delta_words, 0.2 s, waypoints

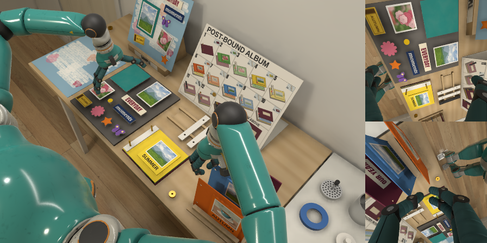R 67 749 431, -15 99 7, -94 -12 -31, 9, tips 0 -13 145, 12 13 146, -12 13 146. L -215 792 814, 19 98 5, 86 -19 48, 126, tips 0 94 133, 12 -93 134, -12 -93 134. Base. Camera 963, 0 79 62, 100 -1 0

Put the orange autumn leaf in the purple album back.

R right 38 down 2 near 40 tipaway 1 ccw 12 tipleft 1 open 3t500498501i500500501m500502501 L right 0 tipaway 0t500500500i500500500m500500500
